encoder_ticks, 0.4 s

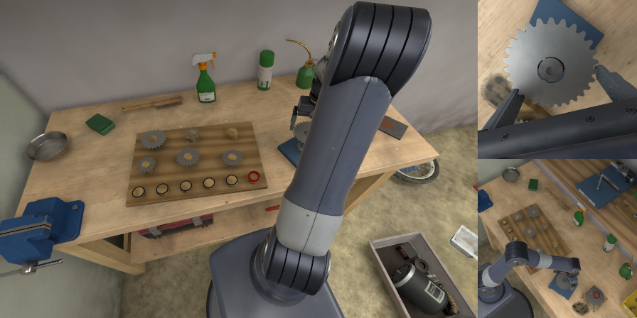R joints 35 35 85 0 59 -9, 441 -265 103, 1 0 -100, 43 90 0, 105. Torso joints 534. Camera 10 131 668, 55 -17 -82, -30 -95 0
2445,2452,3014,2048,2720,1941,105,534

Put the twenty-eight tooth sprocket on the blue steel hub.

2445,2462,3020,2048,2705,1941,98,534
